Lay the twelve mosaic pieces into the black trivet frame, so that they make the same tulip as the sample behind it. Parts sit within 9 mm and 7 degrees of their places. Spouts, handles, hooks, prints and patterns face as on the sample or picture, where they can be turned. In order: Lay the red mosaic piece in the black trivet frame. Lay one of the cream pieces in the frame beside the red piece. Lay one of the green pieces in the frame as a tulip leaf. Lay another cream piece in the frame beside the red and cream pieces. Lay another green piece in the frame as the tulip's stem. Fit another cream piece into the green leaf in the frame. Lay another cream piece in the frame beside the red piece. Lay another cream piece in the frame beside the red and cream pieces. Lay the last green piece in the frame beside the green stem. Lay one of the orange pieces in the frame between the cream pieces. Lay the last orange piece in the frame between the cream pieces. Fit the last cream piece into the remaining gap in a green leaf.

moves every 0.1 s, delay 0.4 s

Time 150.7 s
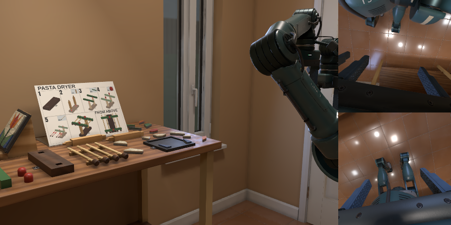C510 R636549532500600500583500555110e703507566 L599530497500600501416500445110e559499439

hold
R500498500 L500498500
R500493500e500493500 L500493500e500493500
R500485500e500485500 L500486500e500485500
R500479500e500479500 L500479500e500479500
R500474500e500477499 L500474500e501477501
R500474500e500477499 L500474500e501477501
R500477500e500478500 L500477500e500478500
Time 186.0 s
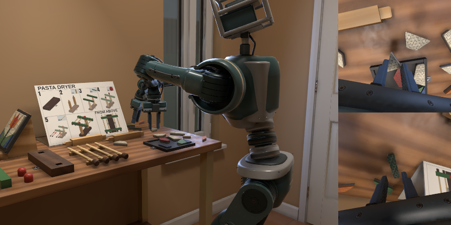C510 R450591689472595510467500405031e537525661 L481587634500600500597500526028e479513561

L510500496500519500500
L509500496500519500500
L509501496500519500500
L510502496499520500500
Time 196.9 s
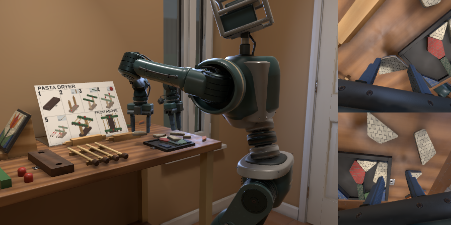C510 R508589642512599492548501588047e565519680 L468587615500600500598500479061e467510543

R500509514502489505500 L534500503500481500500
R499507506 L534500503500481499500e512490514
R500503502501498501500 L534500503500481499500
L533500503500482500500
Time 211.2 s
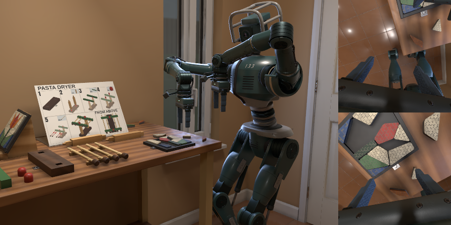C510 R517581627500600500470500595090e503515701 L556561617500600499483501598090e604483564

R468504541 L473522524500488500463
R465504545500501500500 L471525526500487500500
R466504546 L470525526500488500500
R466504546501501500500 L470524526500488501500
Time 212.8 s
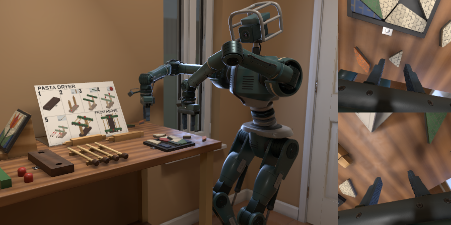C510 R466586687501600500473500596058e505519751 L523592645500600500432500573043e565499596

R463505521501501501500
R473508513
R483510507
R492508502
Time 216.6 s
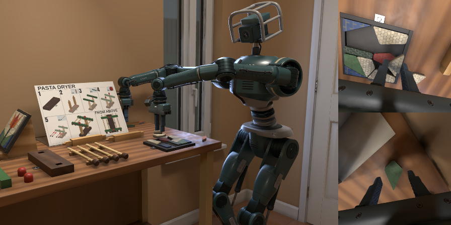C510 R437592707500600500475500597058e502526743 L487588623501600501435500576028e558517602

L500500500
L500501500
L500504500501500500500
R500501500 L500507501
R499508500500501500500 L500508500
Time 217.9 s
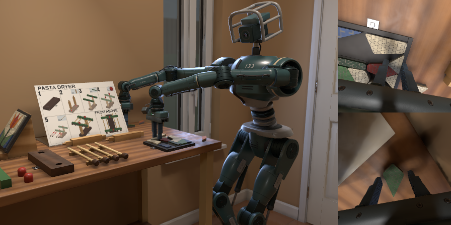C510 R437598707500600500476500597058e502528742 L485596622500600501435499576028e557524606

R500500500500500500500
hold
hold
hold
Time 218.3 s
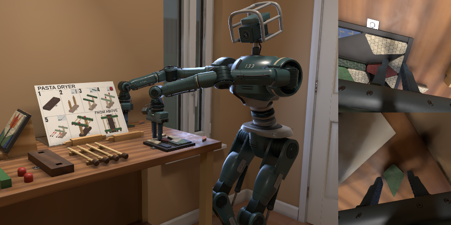C510 R436598707500600499476501597051e502528742 L485596622500600501435499576033e557525606

R500499500 L500499500
R500494500500500500490 L501494500
R500486500 L502487501500499500503
R500476500 L510483502500496500500
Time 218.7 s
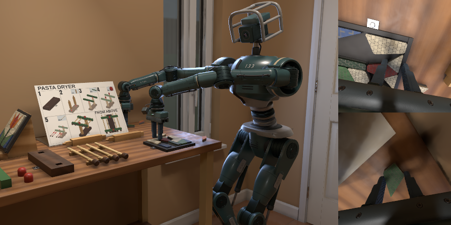C510 R436598706500600500476500597042e502528742 L485596622500600501435499576033e557525606

R500467500 L520484505500493500500e510469478
R500456500 L534489508500488500500
R500447500 L545495511500484500500
R500442500e502474499 L550499512501483499500
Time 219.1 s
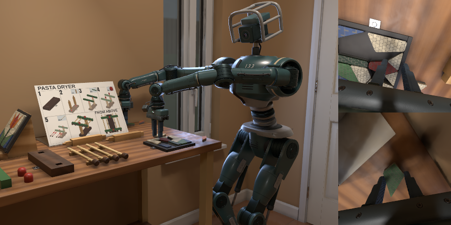C510 R436595706500600500476500597042e502527742 L486593622500600500434499576036e557522605

R500442500e502472495 L550500512501483499500
R500442499500501500500e502475493 L550500512500482499500
R503446498500503500500 L551500512500482499500
R513464495500510500500 L550500513500482499500
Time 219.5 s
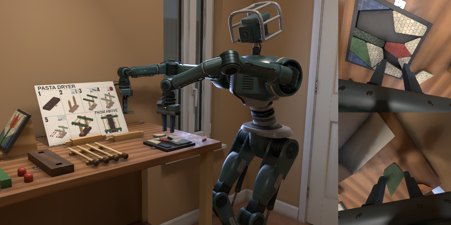C510 R437575706500600499476501597042e503520744 L501589626499600500422499562036e562509595

R522486493500516500500 L549501512500482499500
R527502492500520500500 L544501511500482499500
R527507490500520500500 L538503509500483499500
R526508488500520500500 L527506506500485499500
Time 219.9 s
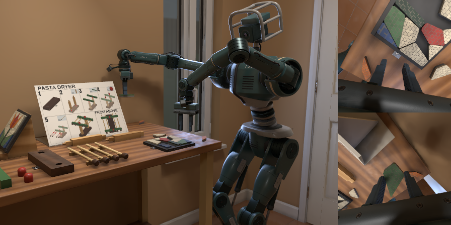C510 R438552706500600499479501598042e503510742 L521589631499600500409499540036e569496589

R526508486500520500500 L516509504500487499500
R525508485500520500500 L507507502500492499500
R524508484499520500500
R523508483499521500500e502497503
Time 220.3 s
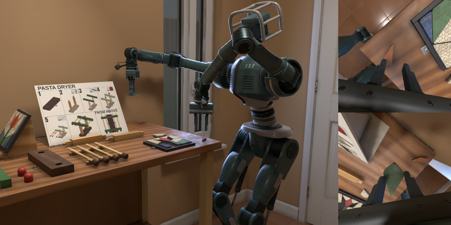C510 R449552702499600500507500600042e506509749 L539590635499600500401499516036e574487590

R523508482500521500500
R521508480500520500500
R520508479500520500500
R519508478500520500500
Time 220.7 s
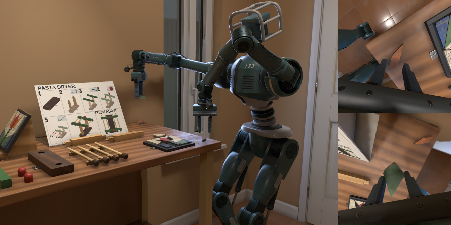C510 R459556696499600500535501594042e508510754 L542592636500600500400500507036e574485592

R517508477500520500500
R516508476499520500500
R515508475499521500500
R514508474500521500500
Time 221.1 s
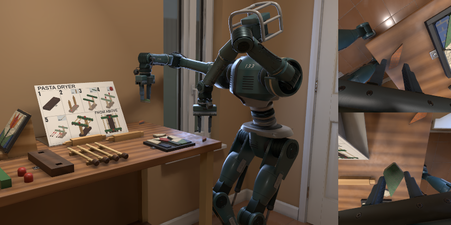C510 R468559688499600500561500579042e508509753 L541592636500600500400500507036e574486592

R513508474500520500500
R512508474500520500500
R510508474499520500500e496495480
R509508473499520500500e496496478
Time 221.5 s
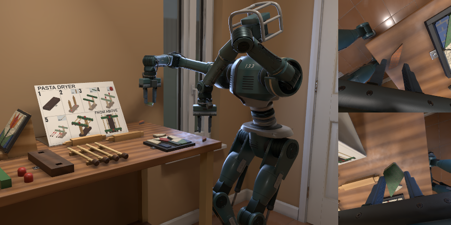C510 R475563677499600500582500558042e506508748 L541592636500600500400500507036e574486592

R509507473500520500500
R509508473500520500500
R508508472500520501500
R508508472500520501500
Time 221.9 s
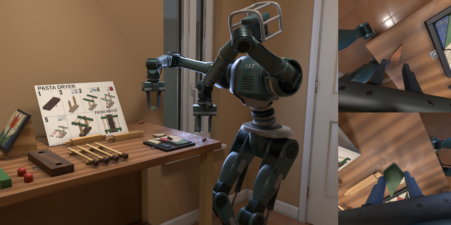C510 R480566666500600500595500532042e503508739 L541592636500600500400500507036e574486592

R507508472500520500500
R506508472499520500500
R506508472499520500500
R507508472500520501500
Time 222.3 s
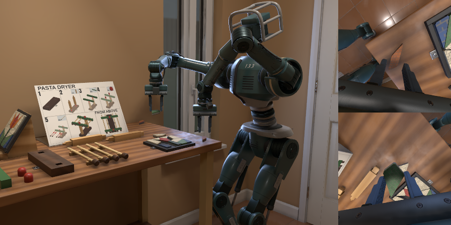C510 R483570655500600501600500503042e502507729 L541592636500600500400500507036e574486592

R507508472500520501500
R506508472500520500500
R506508472500520500500e506500472
R506507472500520500500
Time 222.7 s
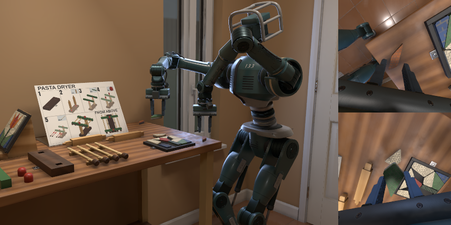C510 R486573643500600500597500474042e501508718 L541592636500600500400500507036e574486592

R507507472499520501500
R507508472499520501500
R507508472500520500500
R508508472500520500500
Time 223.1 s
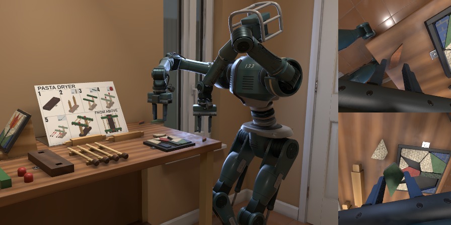C510 R489577631500600501585500447042e503509705 L541592636500600500400500507036e574486592

R509508473500520501500
R509508473500520501500
R509508473500520500500
R510508473499520500500
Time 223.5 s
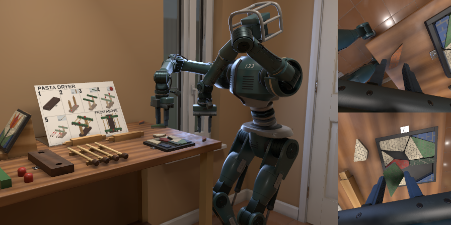C510 R492580619501600500566500425042e506512693 L541592636500600500400500507036e574486592

R511508474499520501500
R511509476500518501500
R510510480500515500500
R507513486500511500500
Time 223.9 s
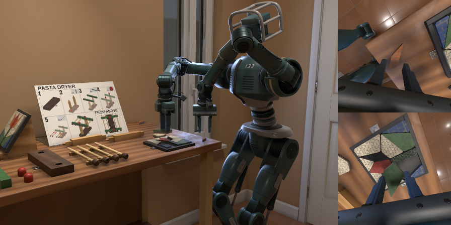C510 R496583608501600500541500409042e512515681 L541592636500600500400500507036e574486592

R504514492500506500500
R502510497500503500500
hold
hold
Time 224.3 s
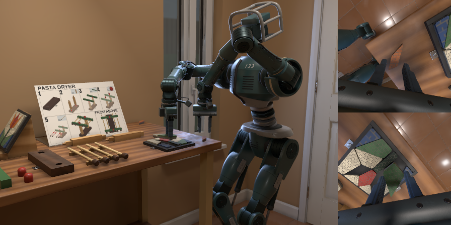C510 R501588598500600500517500402042e519520671 L542592636500600500400500507036e574486592

R500499500
hold
hold
hold
R501500500
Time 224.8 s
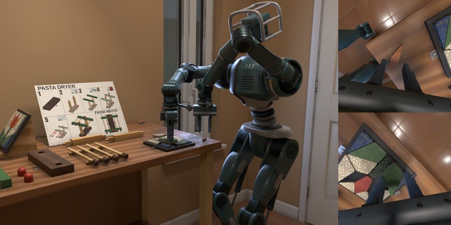C510 R501591597500600500513500401042e521523669 L541592636500600500400500507036e574486592

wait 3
R498503501499494501500
R496507501498489501500
R496506501498491500500
hold
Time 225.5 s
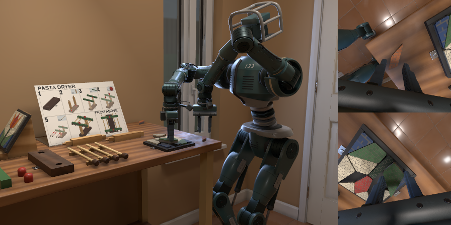C510 R502591597500600500513500401042e521523669 L541592636500600500400500507036e574486592

hold
hold
R501500500
R501501500
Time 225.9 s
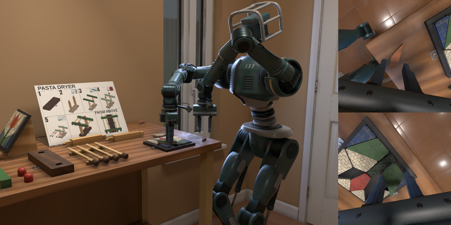C510 R501593597500600498524498403042e520524670 L541592636500600500400500507036e574486592

R500503500
R500506500 L500501500
R500507500 L500509500
R501506500 L500516500
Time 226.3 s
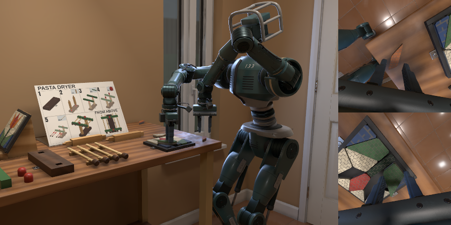C510 R501593597500600498524498403042e520524670 L541592636500600500400500507036e574486592

R503504499 L500517500
R505501498500499501500 L500512500500500501500
R504500498 L500506500
hold
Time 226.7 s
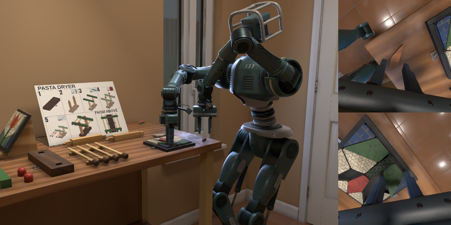C510 R501595597500600498524498403042e520525670 L541594636500600500400500507036e573486592

hold
R500500500500500499510 L500500500500500500476
R500500500500500500506
hold
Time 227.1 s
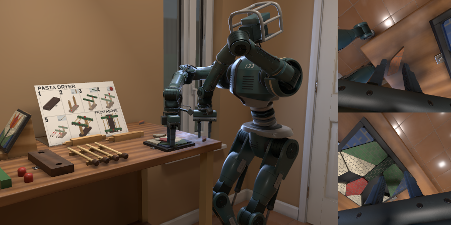C510 R502596597499600498525498403042e520525670 L541599636499600500400499507036e571489594

hold
R500499500 L500499500
R500493501 L500494500
R499486502500500499488 L499486500
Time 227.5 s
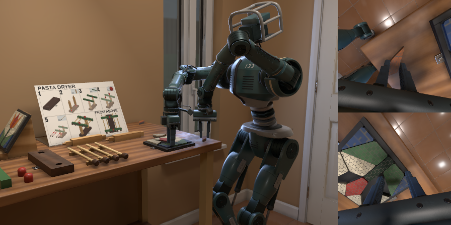C510 R502596597499600498525498403048e520525669 L541599636499600500400499507021e571489594

R496482510500499499500 L498477500500504500500
R494482520500496500500 L496472499500508500500
R489486535500494500500 L493479498500513500500
R486491547500492500500 L490489497500517500500
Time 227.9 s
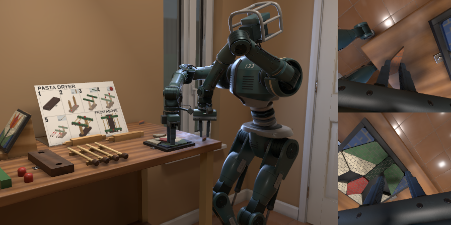C510 R502594597499600498525498403044e520524670 L541597636499600500400499507020e571488594

R483494553501491500500 L488496497500520499500
R484494553501491499500 L487498497500520500500
R484494554501491499500e484486550 L488499497500520500500
R483494554501491499500 L488500497500520501500
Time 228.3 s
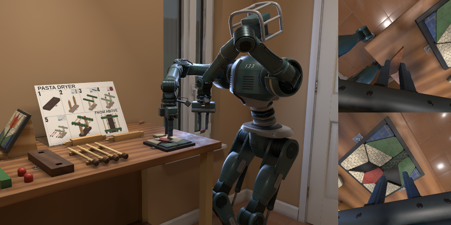C510 R499587607499600498531498405036e513518679 L539588635499600500402499521020e575485590

R483494554501491500500 L488500497500520500500
R484494553500491500500 L488500496500519500500
R484494553500491499500 L487500497500519500500
R483495553501491499500 L487500497500520501500
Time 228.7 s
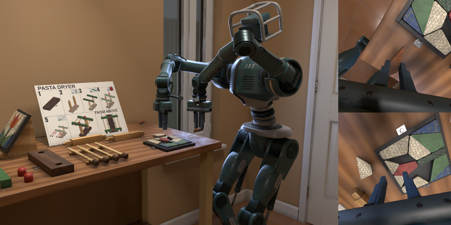C510 R492585630500600498543499410036e504512700 L534587634500600500412500548020e574489587

R483494553501491500500 L488500497500520501500
R484494553501491500500 L488500496500520500500
R484494553501491500500e509499543 L488500497500520500500
R484495553501491500500e512500543 L488500497500520500500
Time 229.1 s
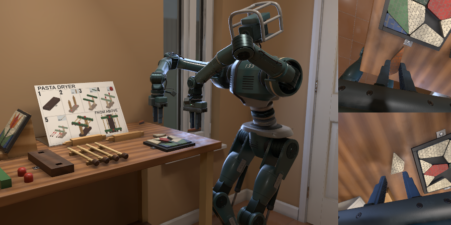C510 R484582652500600498555498416036e501509722 L529587632500600500429500571020e573493585

R483494553501491500500e513503540 L488500497500520500500
R483494553500491500500e515505539 L487500497500520500500
R483497553500491500500 L487501497500520500500
R484501552501491499500 L488500496500520501500
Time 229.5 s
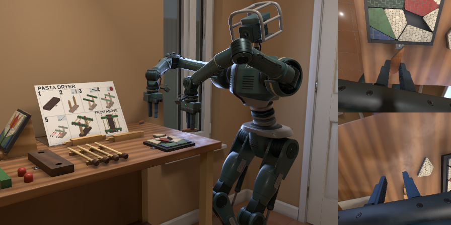C510 R477580675500600499565499424036e504509742 L524587631500600500453500588020e572497584

R484507551501491500500 L488500497500519501500
R484513551501491500500 L488500496500519500500
R484517551501491500500 L488500497500520500500
R484518550500490500500 L488500497500520500500
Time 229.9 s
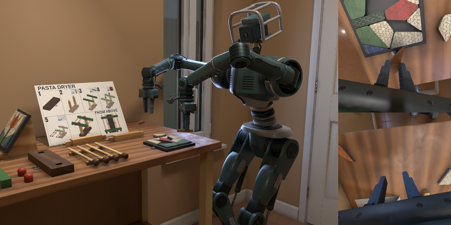C510 R470578697500600499575499434036e510511759 L519587629500600500481500598020e570501584

R486517545500490500500 L488500497500520500500
R488515538501491500500 L487500497500520500500
R492514525501492500500e503503504 L487500496500520500500
R495513514500494500500e501500501 L488500496500520500500
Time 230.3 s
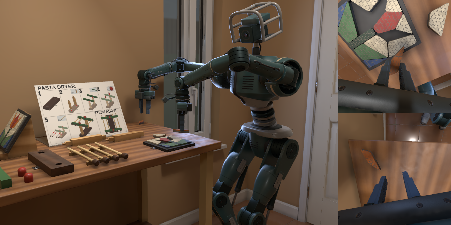C510 R463584719500600500583500444036e516516770 L514587628500600500509500600020e569505584

R498509506500496501500 L489500497500520501500
L488500497500520501500
L487501497500520500500
L488503496500520500500
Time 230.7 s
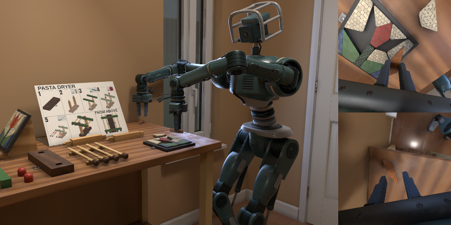C510 R458590732500600500589500455036e519520774 L508587626500600500537500593020e567508585

L489505497500519500500
L491507498500519500500
L494508499500520500500
L497508499500520501500
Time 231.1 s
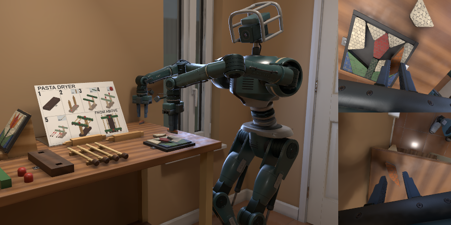C510 R458592733499600500590501457036e520520775 L503587625500600500563500578020e565512587

L498507499500518501500e498502502
L499505499500514500500
L499502500500508500500
L500501500500503500500
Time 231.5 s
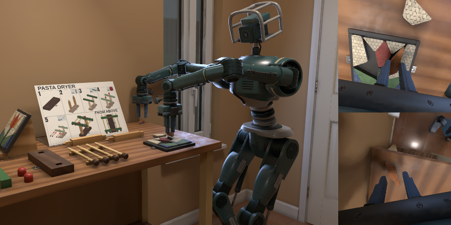C510 R458592733499600500590501457036e520520775 L500590624500600500582500557020e563516589

hold
hold
hold
L500502501499500500500
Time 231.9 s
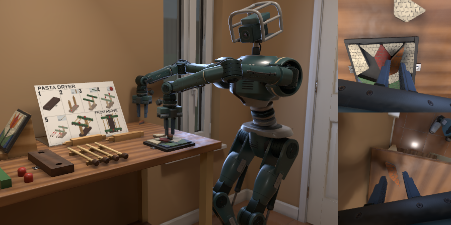C510 R458592733499600500590501457036e520520775 L500592624500600500591500542020e563517589

L500504501
L500504501
hold
hold
hold
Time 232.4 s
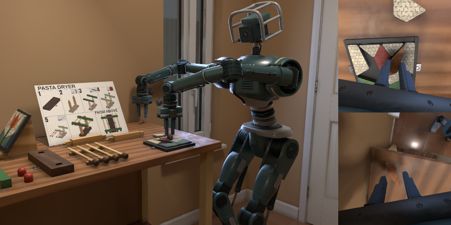C510 R458592733499600500590501457036e520520775 L500592624500600499591501542020e563517590

hold
hold
L501499500
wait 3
L500501500500501500500
R500501500 L499501500
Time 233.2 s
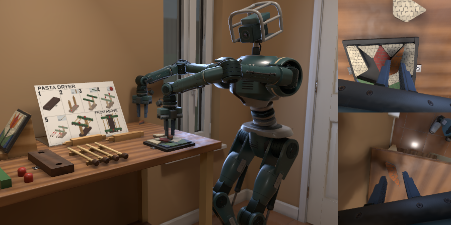C510 R458592733499600500590501457036e520520775 L500593624500600499591501542020e563517590

R498508501500500499500 L499504500
R496516502 L500507500
R497517502500500499500 L500508500
R499512501 L500506500
R500506500 L500503500
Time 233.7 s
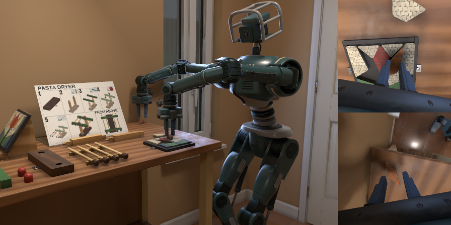C510 R458592733499600500590501457036e520520775 L500593624500600499591501541020e563517590

hold
hold
R500500500500500500477 L500500501500500501510
L500500501500500501505
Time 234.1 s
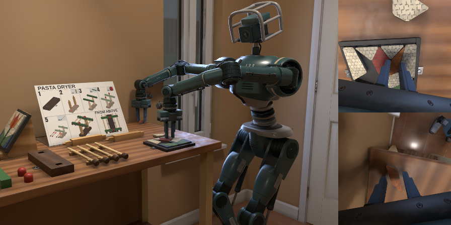C510 R457598734501600500590499457036e518521773 L500596624500600499591501541020e562519590

hold
L500500499
R500499500 L500499499
R500493500 L500493499
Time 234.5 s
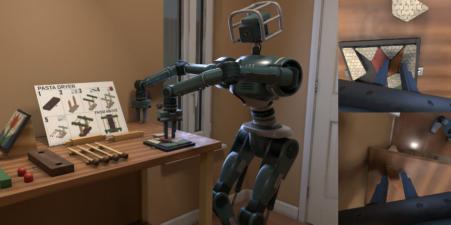C510 R457598734500600500590499457026e518521772 L500596625499600499591501541030e563519590

R500485499500501500490 L502486499500500500540
R500477497500504500500 L507480496500500500540
R503473492500508500500 L515477491500500499540
R509479477500513500500 L528477483500500499540
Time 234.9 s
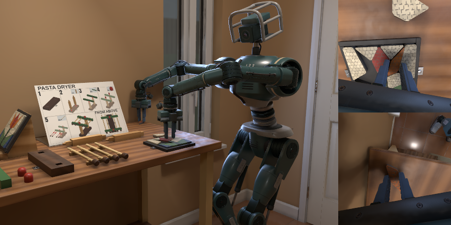C510 R457598734501600500590499457020e518521772 L500596624499600499591501541025e563519590

R516488460500517500500 L540479477500500500540
R519494450501519500500 L546481472500500500536
R520498448500519500500e487489481 L547481471
R520500449500520500500 L546481472501500499500
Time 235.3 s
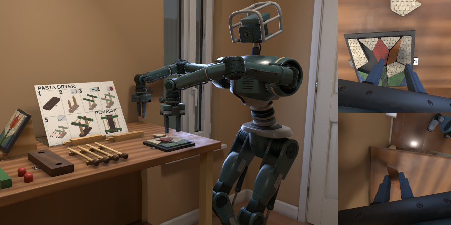C510 R458589731500600500587499450020e519519774 L504588622499600499591501541050e565514586

R520499449500520500500 L546482473e543484470
R519499449500520500500 L542483475
R518499449500520501500 L536486479
R518500449499520501500 L526489484500500498500
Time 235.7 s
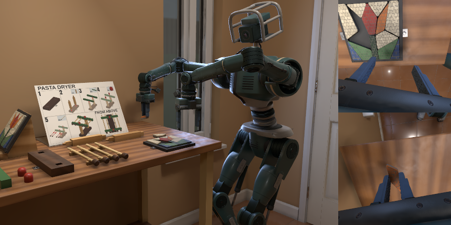C510 R466587711500600500570500429020e515516768 L523579611499600499591502541086e579505570

R517499448499520500500 L518493488
R516499448500520500500e487492459 L509497494
R515499448500520500500e489492456
R514500448500519500500e491495453
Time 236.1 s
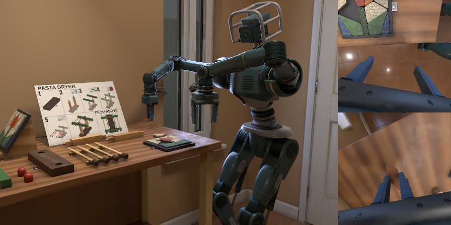C510 R474586690500600501547500412020e508513756 L539573601499600500591501541091e597500559

R512500448500519500500e494497453 L500500501
R511500447500520500500
R510500447500520501500
R509501447499520501500
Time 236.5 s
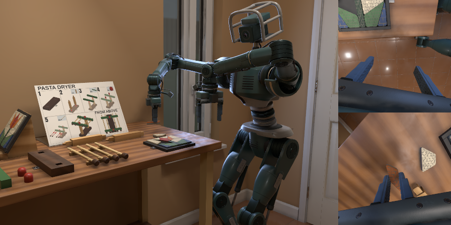C510 R481586668500600500520500402020e503510739 L543571599500600500591500541091e602499556

R508501446499519501500
R507501446500519500500
R505501447500519500500
R503504453500520501500
